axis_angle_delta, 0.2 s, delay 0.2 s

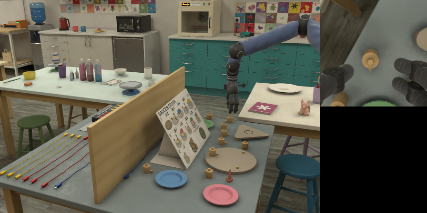R 746 -395 98, 0 0 -100, -56 83 0, 56, tips 0 -40 177, 15 38 178, -15 39 178. Base. Camera 173 1440 786, 48 -81 -34, -87 -50 -2

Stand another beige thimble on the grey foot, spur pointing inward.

position: 0.1 -0.3 -2.0; rotation: -0.53 -0.15 -0.84 0.1; gripper: 4.4; thumb: 0.0 0.6 0.0; index: 0.0 -0.5 0.0; middle: 0.0 -0.7 0.0
base: 0.0 0.0 0.0
